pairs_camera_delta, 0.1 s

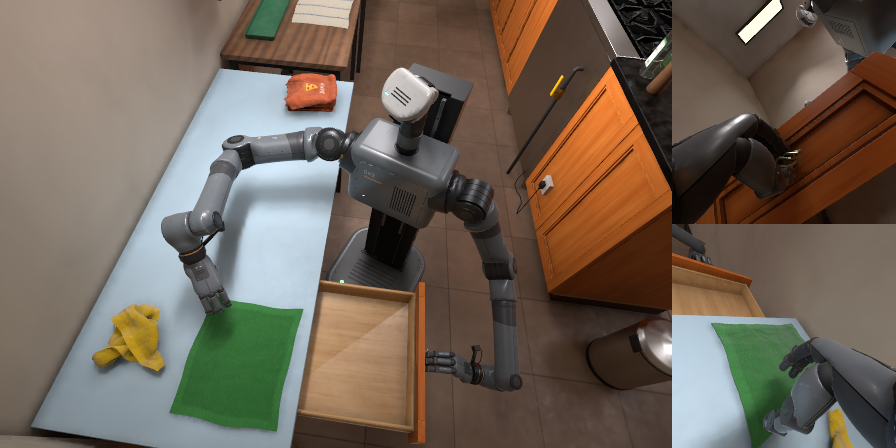R -319 189 968, -2 54 84, 43 76 -48, 62, tips 17 7 124, 27 86 124, 6 86 125, -16 86 121. L 283 424 1095, -95 6 30, 28 55 78, 10, tips 17 -34 122, 25 -60 124, 6 -61 123, -14 -58 121. Base. Camera 1841, 2 -54 -84

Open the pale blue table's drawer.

R: position x=+1 y=+0 z=+0 grip=+1 thumb thumb_x=+0 thumb_y=+0 thumb_z=+0 index index_x=+0 index_y=+0 index_z=+0 middle middle_x=+0 middle_y=+1 middle_z=+0 ring ring_x=+0 ring_y=+0 ring_z=+0 | L: position x=+5 y=+0 z=-1 rotation rx=+0.0 ry=+0.1 rz=-0.1 grip=-10 thumb thumb_x=+2 thumb_y=-22 thumb_z=-9 index index_x=-1 index_y=+11 index_z=-4 middle middle_x=+0 middle_y=+4 middle_z=-2 ring ring_x=+0 ring_y=+0 ring_z=+0 | base forward=+0 left=+0 turn_left=+0.0
